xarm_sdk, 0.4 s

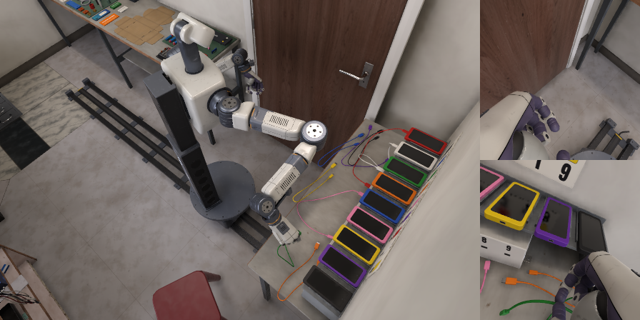R 8 -703 943, 21 1 -98, 6 -100 0, 0, tips 17 36 107, 20 49 108, 7 44 66, -10 42 59, -22 40 54. L 365 63 867, -51 -44 -74, -86 21 46, 14, tips 17 -26 106, 17 -67 108, 7 -43 74, -10 -40 66, -21 -39 60. Base. Camera -281 -982 2104, 23 50 -84, 83 -56 -10
right.set_servo_cartesian([8.0, -702.8, 943.0, 180.0, -12.0, 3.2])
right.set_gripper_position(0)
right.move_thumb(17.2, 36.1, 106.9)
right.move_index(19.6, 49.1, 107.7)
right.move_middle(6.8, 44.2, 66.3)
right.move_ring(-9.9, 42.0, 59.3)
right.move_little(-21.5, 40.5, 53.8)
left.set_servo_cartesian([364.7, 63.2, 866.5, 147.9, -28.9, -86.7])
left.set_gripper_position(125)
left.move_thumb(17.1, -26.2, 106.2)
left.move_index(17.2, -67.3, 107.8)
left.move_middle(6.5, -43.2, 74.4)
left.move_ring(-9.7, -39.9, 65.9)
left.move_little(-21.4, -38.8, 59.7)
base.move(0.0, 0.0, 0.0)

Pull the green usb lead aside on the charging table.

right.set_servo_cartesian([8.1, -702.8, 943.0, 180.0, -12.0, 3.2])
right.set_gripper_position(1)
right.move_thumb(18.1, 40.2, 104.9)
right.move_index(20.4, 44.5, 104.2)
right.move_middle(6.8, 44.3, 66.5)
right.move_ring(-9.9, 42.0, 58.9)
right.move_little(-21.2, 40.5, 53.9)
left.set_servo_cartesian([365.0, 63.3, 866.5, 147.9, -28.9, -86.7])
left.set_gripper_position(128)
left.move_thumb(17.1, -25.6, 106.8)
left.move_index(17.1, -67.2, 107.9)
left.move_middle(6.6, -43.3, 74.6)
left.move_little(-20.8, -38.8, 59.1)
base.move(0.0, -0.1, 0.0)
